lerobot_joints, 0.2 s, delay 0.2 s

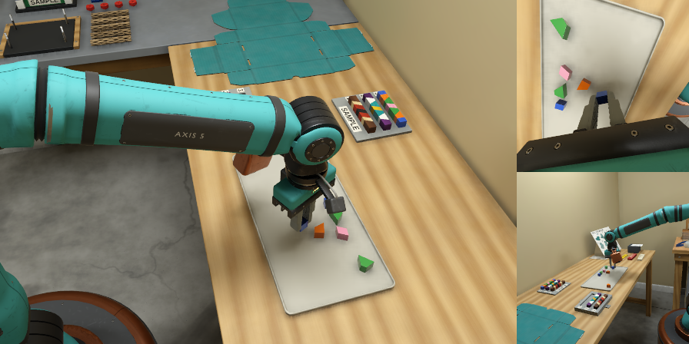R joints 21 -1 111 0 70 -117, 595 -200 65, 1 0 -100, -99 -11 -1, 18. Camera 215 -580 758, 41 55 -73, 80 -60 0
{"j1.pos": 20.6, "j2.pos": -0.9, "j3.pos": 110.9, "j4.pos": 0.3, "j5.pos": 69.5, "j6.pos": -116.8, "grip.pos": 16}

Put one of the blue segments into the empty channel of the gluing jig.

{"j1.pos": 7.0, "j2.pos": -1.1, "j3.pos": 109.9, "j4.pos": 0.4, "j5.pos": 67.0, "j6.pos": -91.8, "grip.pos": 12}
